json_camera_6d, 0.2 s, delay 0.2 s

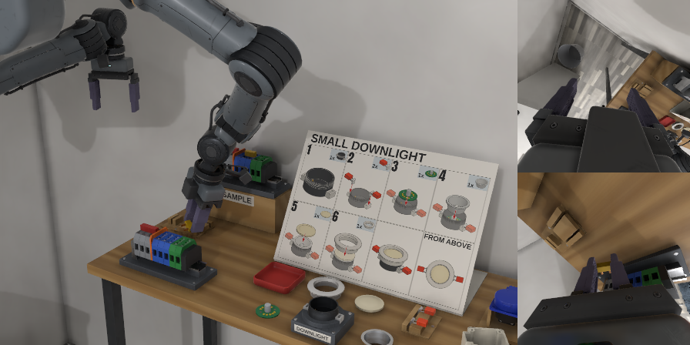R -146 112 1477, -28 82 51, 48 57 -67, 26. L -366 -171 1671, 0 93 36, 98 7 -19, 94. Base. Camera 707, 0 -93 -36
{"right": {"position": [-0.146, 0.112, 1.477], "rotation": [0.834, -0.054, 0.549, 0.475, 0.575, -0.666], "gripper": 0.026}, "left": {"position": [-0.366, -0.171, 1.671], "rotation": [0.204, -0.350, 0.914, 0.979, 0.070, -0.191], "gripper": 0.094}, "base": [0.000, 0.000, 0.000]}

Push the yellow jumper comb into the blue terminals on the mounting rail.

{"right": {"position": [-0.165, 0.076, 1.439], "rotation": [0.855, -0.236, 0.463, 0.437, 0.808, -0.395], "gripper": 0.001}, "left": {"position": [-0.367, -0.172, 1.672], "rotation": [0.203, -0.352, 0.914, 0.979, 0.072, -0.190], "gripper": 0.094}, "base": [0.000, 0.000, 0.000]}
